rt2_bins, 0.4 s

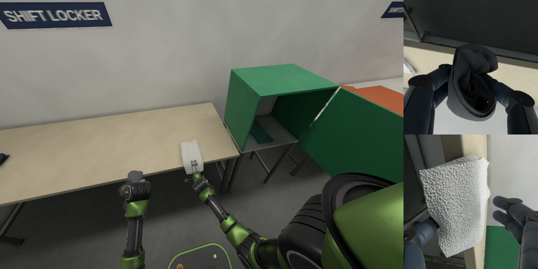R 617 -91 805, 98 0 -20, 20 0 98, 61, tips 0 -39 145, 12 39 147, -12 39 147. L 511 235 922, 61 -1 -79, -5 100 -6, 14, tips 0 16 145, 12 -15 147, -12 -16 147. Base. Head -14 45. Camera 111 -19 1631, 69 -17 -71, -24 -97 0

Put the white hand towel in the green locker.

0 127 128 127 128 128 128 152 128 130 128 128 125 128 128 126 128 128 128 128 128 128 128 255 128 128 128 128 128 128 128 128 128 128 128 128 128 128
